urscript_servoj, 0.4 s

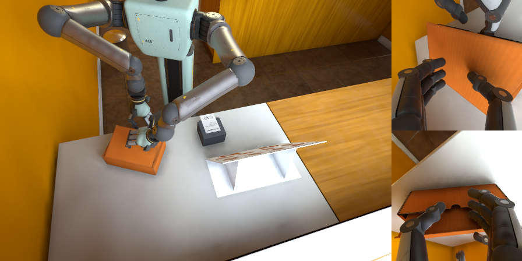R joints 113 10 -119 118 -59 -9 105, 475 -8 872, 31 6 -95, -1 100 6, 40, tips 0 -30 145, 23 28 147, 0 28 146, -23 29 146. L joints 98 30 -109 85 -45 34 76, 583 17 913, -11 -61 -78, -20 78 -59, 39, tips 0 29 145, 23 -28 146, 0 -28 146, -23 -28 146. Torso joints 677. Base. Camera 1002 335 1713, -56 -9 -82, -20 98 4
servoj([1.9772, 0.1688, -2.0836, 2.0609, -1.0250, -0.1635, 1.8309]) # right
rq_move(174) # right
set_thumb([0.000, -0.030, 0.145]) # right
set_index([0.023, 0.028, 0.147]) # right
set_middle([0.000, 0.028, 0.146]) # right
set_ring([-0.023, 0.029, 0.146]) # right
servoj([1.7101, 0.5313, -1.8952, 1.4843, -0.7794, 0.5856, 1.3224]) # left
rq_move(177) # left
set_thumb([0.000, 0.029, 0.145]) # left
set_index([0.023, -0.028, 0.146]) # left
set_middle([0.000, -0.028, 0.146]) # left
set_ring([-0.023, -0.028, 0.146]) # left
set_torso([0.677])
set_base([0.000, 0.000, 0.0000])

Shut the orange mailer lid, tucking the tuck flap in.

servoj([1.9774, 0.1625, -2.0895, 2.0786, -1.0289, -0.2159, 1.8523]) # right
rq_move(173) # right
set_thumb([0.000, -0.030, 0.144]) # right
servoj([1.7008, 0.5341, -1.8956, 1.4907, -0.7765, 0.5806, 1.3251]) # left
rq_move(161) # left
set_thumb([0.000, 0.037, 0.146]) # left
set_base([0.000, 0.000, -0.0004])
